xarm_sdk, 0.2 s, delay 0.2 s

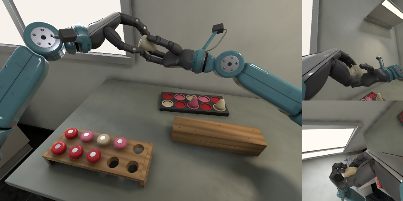R 593 -128 319, 16 87 48, 74 21 -63, 35, tips 15 19 125, 21 69 126, 4 69 126. L 593 -113 327, -16 -86 -48, -65 46 -61, 33, tips 15 -22 124, 24 -70 125, 7 -70 124. Base. Head -16 38. Camera 191 -24 441, 76 -22 -61, -28 -96 0
right.set_servo_cartesian([593.0, -128.1, 319.4, -53.1, -37.6, -34.8])
right.set_gripper_position(307)
right.move_thumb(15.3, 19.3, 124.6)
right.move_index(21.2, 68.6, 125.7)
right.move_middle(4.3, 69.3, 125.9)
left.set_servo_cartesian([592.8, -112.9, 326.6, -128.5, -39.2, -163.7])
left.set_gripper_position(295)
left.move_thumb(15.4, -22.0, 124.3)
left.move_index(23.9, -70.3, 125.3)
left.move_middle(6.8, -70.2, 124.5)
base.move(0.0, 0.0, 0.0)
head.move(-16.1, 37.9)

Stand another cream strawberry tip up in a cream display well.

right.set_servo_cartesian([592.8, -129.0, 319.3, -53.1, -37.6, -34.8])
right.set_gripper_position(158)
right.move_thumb(16.4, 31.5, 122.6)
right.move_index(21.2, 61.3, 123.8)
right.move_middle(4.3, 63.4, 124.4)
left.set_servo_cartesian([593.3, -110.9, 328.6, -128.5, -39.2, -163.7])
left.set_gripper_position(283)
left.move_thumb(15.5, -20.8, 124.4)
left.move_index(23.9, -71.3, 125.3)
left.move_middle(6.6, -71.2, 124.5)
base.move(0.1, 0.0, 0.0)
head.move(-16.2, 37.8)
